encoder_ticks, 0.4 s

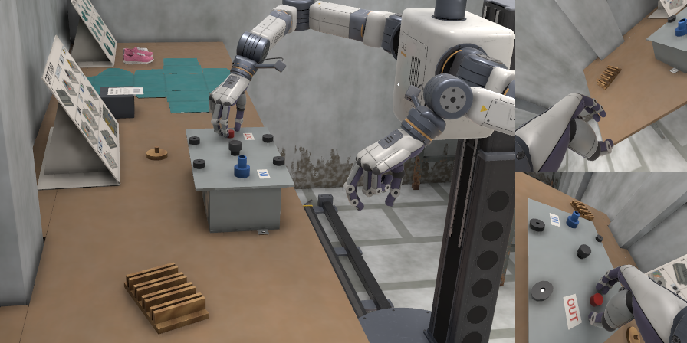R joints 95 51 -101 110 76 -46 22, 551 -129 136, 3 1 -100, 72 69 3, 41, tips 14 17 125, 24 73 125, 6 73 125, -10 40 66, -21 40 59. L joints 105 111 -89 124 85 -69 14, 379 481 218, 0 0 -100, -100 0 0, 42, tips 15 -18 124, 24 -76 126, 7 -75 126, -10 -40 66, -22 -40 59. Torso joints 654. Base. Camera 792 1525 752, -17 -90 -40, -98 18 3
3129,2626,899,3302,2915,1529,2298,41,14,17,125,24,73,125,6,73,125,-10,40,66,-21,40,59,3243,3311,1033,3461,3018,1261,2205,42,15,-18,124,24,-76,126,7,-75,126,-10,-40,66,-22,-40,59,654,0,0,2048

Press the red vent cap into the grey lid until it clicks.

3182,2761,907,3360,3036,1498,2159,38,14,21,124,24,73,125,6,73,125,-10,40,66,-21,40,59,3244,3310,1034,3459,3019,1258,2204,42,15,-18,124,24,-76,126,7,-76,126,-10,-40,65,-21,-40,59,652,0,0,2048
